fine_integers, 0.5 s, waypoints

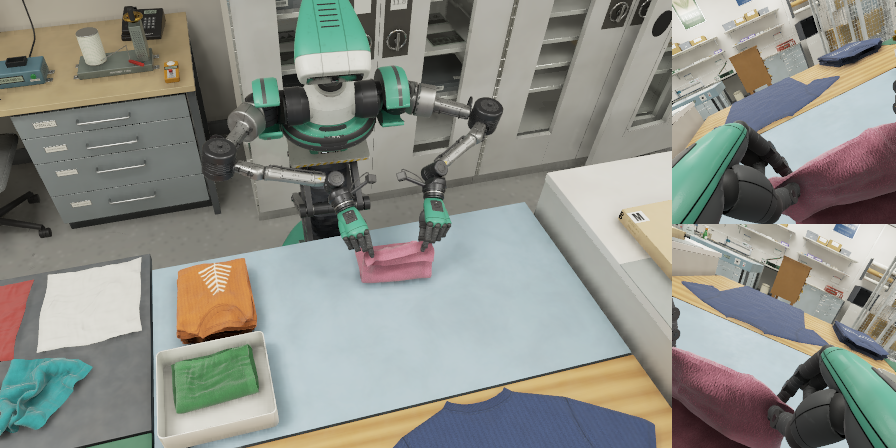R 575 29 915, 36 30 -88, 93 1 38, 0, tips 19 40 122, 16 59 124, 6 45 63, -10 43 56, -22 42 51. L 577 183 914, 37 -29 -88, -92 -2 -38, 0, tips 18 -40 123, 18 -57 125, 6 -45 62, -10 -43 56, -22 -42 51. Base. Camera 1577 -233 2077, -69 11 -71, 17 99 -1
57514,2908,91466,20458,21875,7419,0,1881,3997,12236,1582,5907,12407,646,4472,6259,-971,4309,5601,-2186,4156,5105,57694,18287,91352,-20637,21483,-7371,0,1804,-3959,12328,1778,-5744,12490,632,-4483,6241,-1017,-4285,5581,-2210,-4165,5062,0,0,0

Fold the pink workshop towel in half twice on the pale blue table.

61738,2702,92252,21182,22348,6590,0,1739,5239,11739,1829,4465,11816,638,4455,6338,-980,4331,5586,-2148,4132,5138,61391,18117,92354,-21383,21983,-6578,0,1671,-5620,11644,1897,-3887,11691,632,-4485,6232,-973,-4138,5738,-2151,-4164,5130,-6,-3,0
